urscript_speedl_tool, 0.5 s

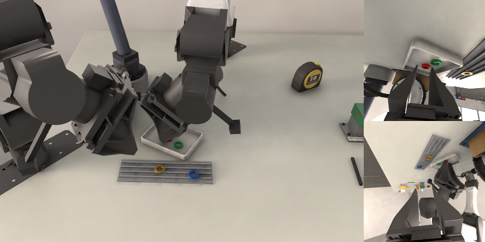R -87 363 376, 69 63 36, -48 2 88, 36. L -29 473 518, -58 79 20, -27 4 -96, 32. Camera 491, 0 65 76, 100 0 0

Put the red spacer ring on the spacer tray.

speedl(in_tool([0.000, 0.000, 0.000, 0.00, 0.00, 0.00]), a=5) # right
rq_move(133) # right
speedl(in_tool([-0.033, -0.010, -0.062, -0.05, 0.05, -0.07]), a=5) # left
rq_move(147) # left
